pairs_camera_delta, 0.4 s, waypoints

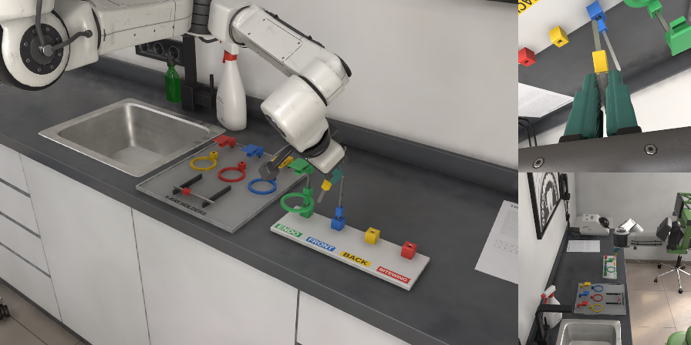R 134 0 937, 38 42 83, -61 -56 56, 11. Base. Camera 647, 1 -87 -50

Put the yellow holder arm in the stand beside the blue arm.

position x=+74 y=+42 z=+31 rotation rx=+3.3 ry=-2.1 rz=-20.8 grip=-11 | base forward=+0 left=+0 turn_left=+0.0
